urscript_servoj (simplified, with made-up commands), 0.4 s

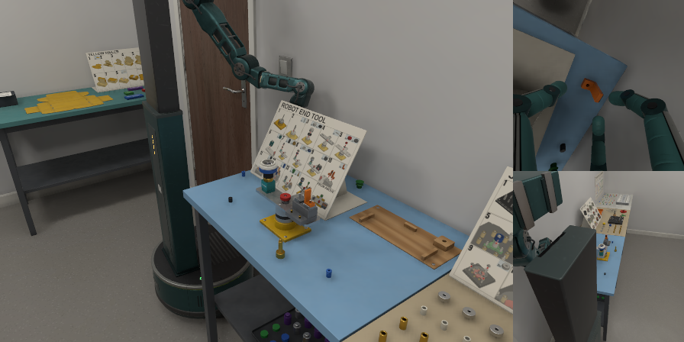R joints 60 33 53 -17 -96 -63, 332 -408 919, 34 3 -94, 94 4 35, 55, tips 0 -56 152, 22 13 153, -22 13 152. Torso joints 844. Base. Camera -526 -1622 1529, 42 80 -44, 88 -47 -2
servoj([1.0467, 0.5824, 0.9226, -0.3002, -1.6771, -1.1009])
rq_move(161)
set_thumb([0.000, -0.056, 0.152])
set_index([0.022, 0.013, 0.153])
set_middle([-0.022, 0.013, 0.152])
set_torso([0.844])
set_base([0.000, 0.000, 0.0000])

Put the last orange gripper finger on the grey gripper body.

servoj([1.0408, 0.6343, 0.7133, -0.3057, -1.5288, -1.0749])
set_thumb([0.000, -0.055, 0.152])
set_middle([-0.023, 0.013, 0.152])
set_base([0.000, 0.000, 0.0002])
